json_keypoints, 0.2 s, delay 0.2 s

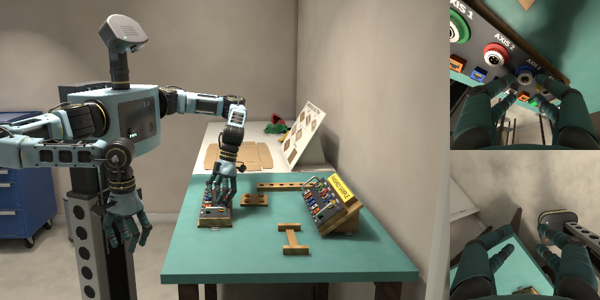R 364 -390 111, 0 0 -100, -99 11 0, 38, tips 18 -27 131, 19 27 131, -19 26 131, -19 -26 131. L 388 54 60, -13 -29 -95, 90 -43 0, 31, tips 19 24 131, 19 -23 131, -19 -23 131, -19 23 131. Base. Camera 951 -1045 561, -42 87 -26, 90 43 -3
{"right": {"points": [364.2, -390.1, 231.3, 392.9, -393.1, 111.3, 335.5, -386.8, 111.3], "thumb": [18.3, -26.9, 130.7], "index": [18.6, 27.0, 131.1], "middle": [-18.6, 26.3, 130.8], "ring": [-18.6, -26.5, 130.7]}, "left": {"points": [403.9, 88.5, 173.7, 410.6, 43.1, 60.0, 364.9, 65.1, 59.8], "thumb": [18.6, 23.5, 131.0], "index": [18.6, -23.4, 131.5], "middle": [-18.6, -22.5, 130.8], "ring": [-18.6, 22.8, 131.2]}, "base": [0.0, 0.0, 0.000]}

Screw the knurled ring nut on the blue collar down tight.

{"right": {"points": [364.1, -390.1, 231.2, 393.0, -393.3, 111.2, 335.6, -386.9, 111.2], "index": [18.6, 27.6, 131.1], "middle": [-18.6, 26.6, 130.8], "ring": [-18.6, -26.3, 130.8]}, "left": {"points": [380.8, 87.0, 171.8, 423.8, 69.8, 58.3, 382.5, 41.1, 58.1], "index": [18.6, -24.0, 131.4], "middle": [-18.6, -22.7, 130.3], "ring": [-18.6, 22.2, 130.7]}, "base": [-0.1, 0.0, 0.000]}
